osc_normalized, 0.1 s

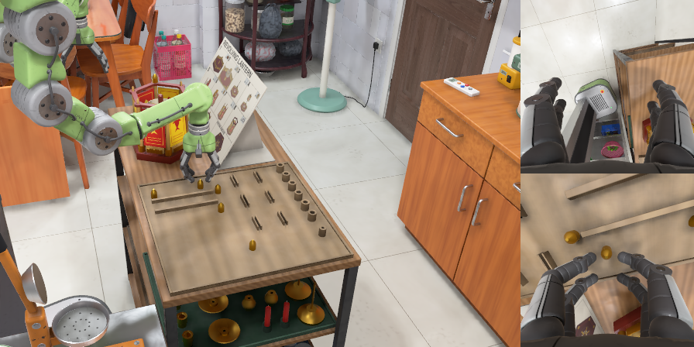R 479 -143 41, 0 -1 -100, -87 48 0, 30, tips 19 -23 146, 18 23 147, -18 23 147, -18 -23 147. L 373 468 169, 0 0 -100, 89 -46 0, 126, tips 18 74 147, 18 -74 147, -18 -74 147, -18 74 147. Base. Camera -231 -1422 1028, 49 67 -56, 82 -56 4

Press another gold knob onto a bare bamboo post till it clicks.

[0.000, 0.004, -0.003, 0.000, 0.000, 0.000, 0.52, 0.000, 0.000, 0.000, 0.000, 0.000, 0.000, 0.000, 0.000, 0.000, 0.000, 0.000, 0.000, 0.000, 0.000, 0.000, 0.000, 0.000, 0.000, -1.00, 0.000, 0.000, 0.000, 0.000, 0.000, 0.000, 0.000, 0.000, 0.000, 0.000, 0.000, 0.000, 0.000, 0.000, 0.000]
